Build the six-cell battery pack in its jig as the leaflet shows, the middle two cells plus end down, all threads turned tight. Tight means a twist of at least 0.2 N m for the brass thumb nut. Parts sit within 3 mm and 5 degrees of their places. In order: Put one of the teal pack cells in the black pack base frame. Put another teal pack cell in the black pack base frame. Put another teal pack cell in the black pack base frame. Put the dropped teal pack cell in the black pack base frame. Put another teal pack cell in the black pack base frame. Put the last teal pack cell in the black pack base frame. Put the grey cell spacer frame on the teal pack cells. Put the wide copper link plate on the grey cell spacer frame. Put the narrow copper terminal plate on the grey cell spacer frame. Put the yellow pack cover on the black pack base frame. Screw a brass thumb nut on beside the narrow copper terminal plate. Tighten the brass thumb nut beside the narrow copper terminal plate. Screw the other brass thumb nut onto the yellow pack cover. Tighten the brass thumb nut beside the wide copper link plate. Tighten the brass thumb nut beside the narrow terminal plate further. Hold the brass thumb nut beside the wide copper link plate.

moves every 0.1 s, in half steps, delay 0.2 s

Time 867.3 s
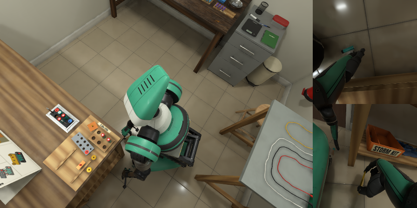C565 R490907333518595475419500441029t515516625i515577625m507545563r490543556l478542551e549801391 L468924249415551513449414504028t555396574i526359601m504346602r482355598l460377585e522798251

L550490516502502488500
Rt502528493i503474494 L555502513504504488500
L546514514503506492500
L536522514
L519526507498502498500
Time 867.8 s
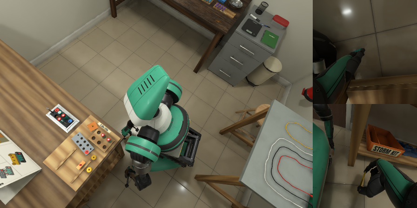C565 R490907333518595475419500441029t515516625i516577625m507545563r490543556l478542551e549801391 L480921253420558517442419504028t555396574i526359601m504346602r482355598l460377585e523792240

L507528505
L497520504502502500500
L501512504504504501500
L500504502504504503500
L496502501502500502500
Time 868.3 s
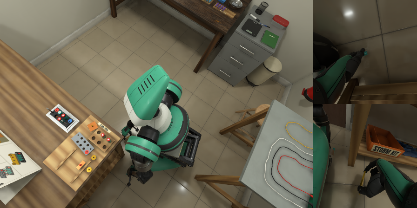C565 R490907333518595475419500441029t515517624i516577626m507545563r490543556l478542551e549801391 L483927255421558519441419505028t555396574i526359601m504346602r482355598l460377585e525797249

L492500499500492500500
L490500496502482498500
L491500492502478498500
L491500491502476498500
L491500491500476498500
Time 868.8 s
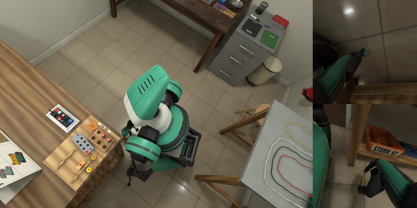C565 R490907333518595475419500441029t515517624i516577626m507545563r490543556l478542551e549801391 L481927255420558515442419499028t555396574i526359601m504346602r482355598l460377585e524798252

L491500492500476498500
L491502492502476498500
L491502491502476498500
L491500491501476496500
L494500489501478496500
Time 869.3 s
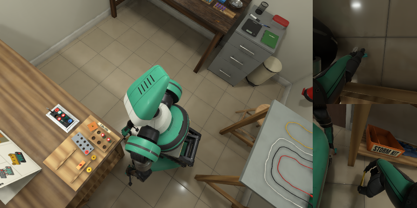C565 R490907333518595475419500441029t515517624i516577626m507545563r490543556l478542551e549801391 L479928252419559500442420487028t555396574i526359601m504346602r482355598l460377585e523798251

L497500493500486498500
L500500498500494500500
Rt503527493
L500500500
hold
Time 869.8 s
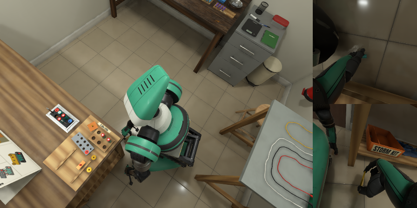C565 R490907333518595475419500441029t515517624i516577626m507545563r490543556l478542551e549801391 L478928249421560488443421478028t555396574i526359601m504346602r482355598l460377585e521798250

L501494504500506502500
L503490509498514502500
L505486509495520503500
L502486511495522503500
L498482512495528503500
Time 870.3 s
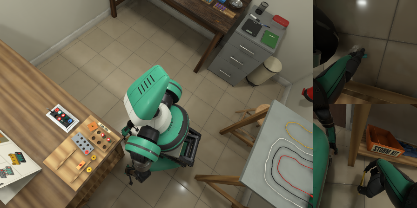C565 R490907333518595475419500441029t515517624i516578626m507545563r490543556l478542551e549801391 L478927250420559491443420481028t555396574i526359601m504346602r482355598l460377585e521797249

L496480514493534503500
L496480514493540503500
L494482515493544503500
L494484515494546501500
L495488515496546501500
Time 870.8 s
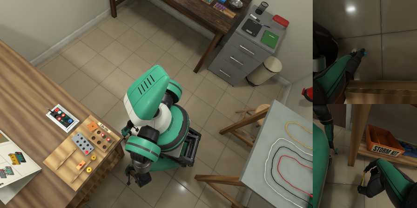C565 R490907333518595475419500441029t515517624i516578626m507545563r490543556l478542551e549801391 L478922255419557513443418504028t555396574i526359601m504346602r482355598l460377585e521793240

L496494514496544501500
L499498516496542499500
L500500514496542499500
L500500512496540499500
L502500512496540501500
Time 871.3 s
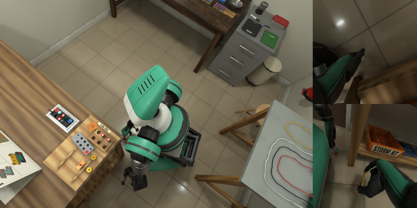C565 R490907333518595475419500441029t515517624i516578626m507545563r490543556l478542551e549801391 L478920260428558539448419527028t555396574i526359601m504346602r482355598l460377585e516791237

L504500511496540501500
L509502509498540500500
L507502507498540500500
L507500507496540499500
Rt504527494 L509500506496540499500
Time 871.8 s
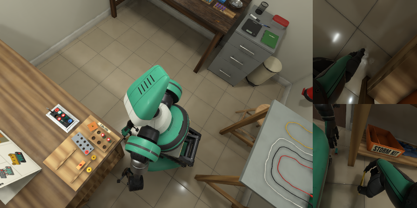C565 R490907333518595475419500441029t515517624i516578626m507545563r490543556l478542551e549801391 L479921264447560560462420546028t555396574i526359601m504346602r482355598l460377585e510790236

L510500504498538500500
L512502502498538500500
L510502502496538499500
L512502500496536499500
L513500496498536500500
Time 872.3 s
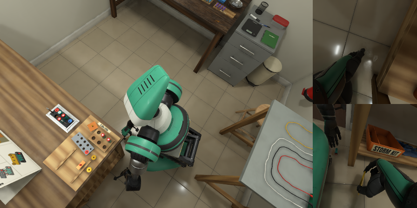C565 R490907333518595475419500441029t517517624i516577626m507545563r490543556l478542551e549801391 L483921266473562574483421559028t555396574i526359601m504346602r482355598l460377585e505790236

L515500496498536498500
L513502494498536498500
Rt501527493 L509504491500536498500
L512506490503536496500
L510506489505534497500
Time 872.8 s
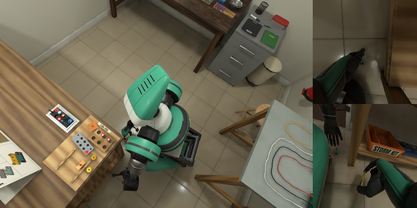C565 R490907333518595475419500441029t517517624i516577626m507545563r490543556l478542551e549801391 L487922265497563577501423564028t555396574i526359601m504346602r482355598l460377585e503790236

L510508489502530498500
L509510491502526498500
L507510495502520498500
L507512497500514500500
L506512499500510502500
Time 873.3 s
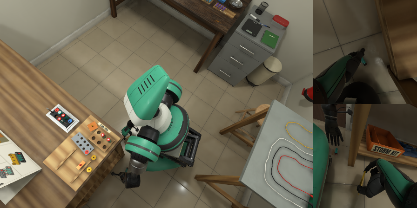C565 R490907333518595475419500441029t517517624i516577626m507545563r490543556l478542551e549801391 L491924262522561576518421558028t555396574i526359601m504346602r482355598l460377585e505793242

L506512501500508502500
Rt500526494 L504512501500506500500
L504512503
L504508503500502500500
hold
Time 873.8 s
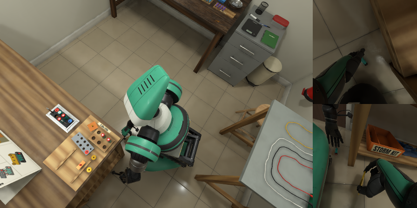C565 R490907333518595475419500441029t516517624i516577626m507545563r490543556l478542551e549801391 L492927262528561574523421557028t555396574i526359601m504346602r482355598l460377585e505797251

hold
hold
L499502504
L501504508
L502502511
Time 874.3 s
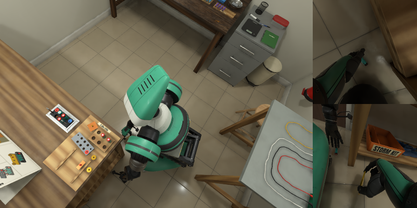C565 R490907333518595475419500441029t515517624i516577626m507545563r490543556l478542551e549801391 L493928262529561574523421557028t555396574i526359601m504346602r482355598l460377585e504798252

L503500507500498500500
L503500509500492500500
L500500512500484500500
L502500512498480498500
L502500512500476498500
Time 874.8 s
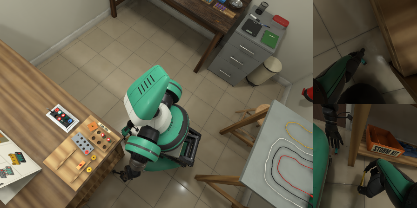C565 R490907333518595475419500441029t515517624i516577626m507545563r490543556l478542551e549801391 L493929265526561575521421557028t555396574i526359601m504346602r482355598l460377585e505798252

Rt503527493 L501500516500476500500
L501498518500476500500
L499498516500476498500
L500500514500476498500
L497500516500478498500
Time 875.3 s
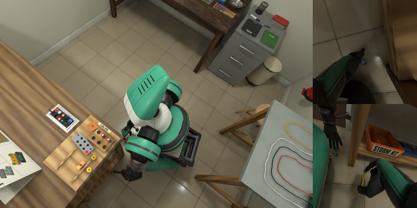C565 R490907333518595475419500441029t516517624i516577626m507545563r490543556l478542551e549801391 L493928269510561578508421561028t555396574i526359601m504346602r482355598l460377585e508797249

L498498514500482500500
L499498508500488500500
hold
hold
L501498496502504500500
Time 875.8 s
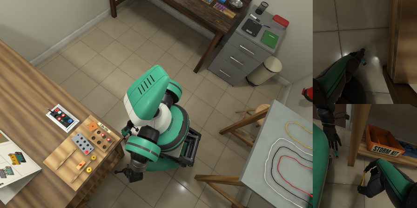C565 R490907333518595475419500441029t516517624i516578626m507545563r490543556l478542551e549801391 L492928272498561579498421561028t555396574i526359601m504346602r482355598l460377585e509797248

L503498492504508501500
L503498492504510501500
L501496496506510501500
L500496500
L501498506502500500500
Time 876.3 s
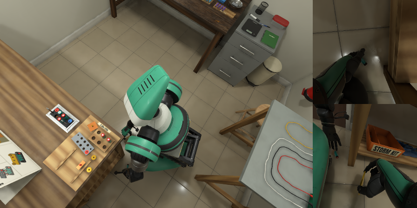C565 R490907333518595475419500441029t516517624i516578626m507545563r490543556l478542551e549801391 L492928271502559580500420559028t555396574i526359601m504346602r482355598l460377585e510797249

L500500510500490498500
L498500514500482498500
L495500515498476498500e499498496
L495500517498472498500e499498496
L493500517500472498500e502500498
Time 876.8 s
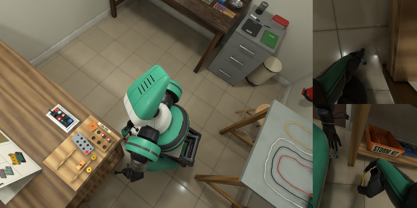C565 R490907333518595475419500441029t516517624i516578626m507545563r490543556l478542551e549801391 L492928273497558581496418558028t555396574i526359601m504346602r482355598l460377585e510797249

L495500515500472498500
L491500517500472498500
L492500515500470498500
L491500517500470498500
L492500515500472498500l500501500
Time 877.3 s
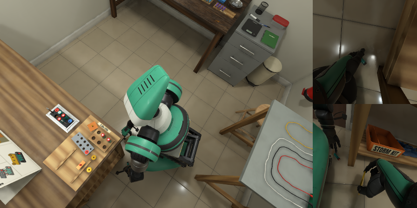C565 R490907333518595475419500441029t516517624i516578626m507545563r490543556l478542551e549801391 L490928277479558579482419556028t555396574i526359601m504346602r482355598l460377585e511797249

L492500523503472496500l499501501
L494500527503474496500l498501501
L497500530502480498500
Ll497503503
hold
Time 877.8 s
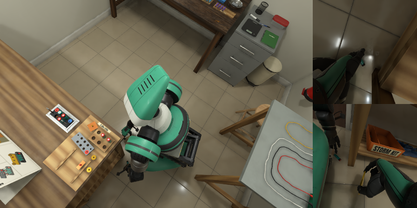C565 R490907333518595475419500441029t516517624i516578626m507545563r490543556l478542551e549801391 L486928278464559572469420551028t555396574i526359601m504346602r482355598l463375582e510797249

Ll496504504
Ll495503503
L507502519l495503503
L506500511l494503504
L504500503l494504504
L501500496i500501500l493504504
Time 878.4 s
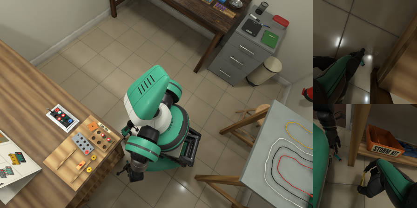C565 R490907333518595475419500441029t516517624i516578626m507545563r490543556l478542551e549801391 L485928278463559572469419550028t555396574i526359601m504346602r482355598l463376584e511797249

L500500490i501497496
L500500486
L501502484l498502501
Ll498499498
Li500497496l498499498
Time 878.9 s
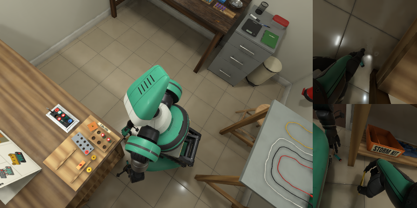C565 R490907333518595475419500441029t516517624i516578626m507545563r490543556l478542551e549801391 L485927276461558571467419548028t555396574i527360601m504346602r482355598l457380588e512797248

Ll501497497
Li500501500l504497498
L498498498i500497496
L491494492l503499499
L485490490
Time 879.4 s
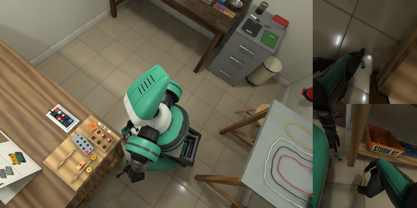C565 R490907333518595475419500441029t516517624i516578626m507545563r490543556l478542551e549801391 L485928274460559571466419548027t555396574i526361602m504346602r482355598l458377585e512797248

L483488489
L487490492i500501500
L493494493i500497496
hold
hold
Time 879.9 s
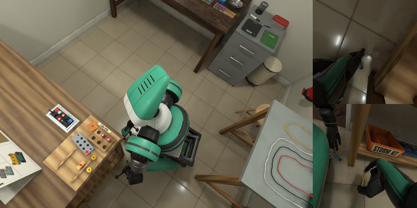C565 R490907333518595475419500441029t516517624i516578626m507545563r490543556l478542551e549801391 L482926272460559570466419548028t555396574i526360601m504346602r482355598l460377585e509795245

hold
Li500501500 B499499502
Li501497496 B493493510
Li501497496 B485485520
B482482524
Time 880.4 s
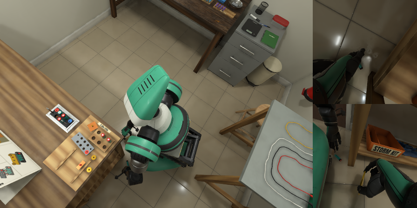C565 R490907333518595475419500441029t516517624i516578626m507545563r490543556l478542551e549801391 L482926271460559570466419548027t555396574i526361602m504346602r482355598l460377585e511795244

B488487517
hold
hold
hold
hold
